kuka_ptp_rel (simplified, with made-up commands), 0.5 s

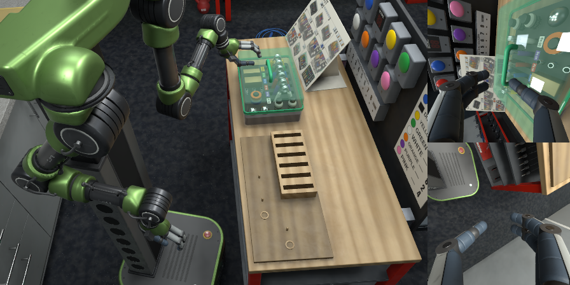R joints 3 -50 138 0 -108 0, 170 -224 957, 35 -2 -94, 94 -4 35, 40, tips 0 -29 145, 12 28 146, -12 28 146. L joints 76 -8 124 18 -104 -55, 308 564 1075, 84 22 -49, -48 -12 -87, 34, tips 0 26 146, 12 -24 147, -12 -24 147. Torso joints 768. Base. Camera 468 -673 2077, -18 60 -78, 98 21 -6

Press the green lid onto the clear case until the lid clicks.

R: PTP_REL {A1 -0.31, A2 0.05, A3 0.00, A4 0.09, A5 -0.07, A6 0.32}
R: GRIP(39.8)
L: PTP_REL {A1 9.33, A2 -3.01, A3 6.87, A4 8.04, A5 -3.62, A6 -4.57}
L: GRIP(45.0)
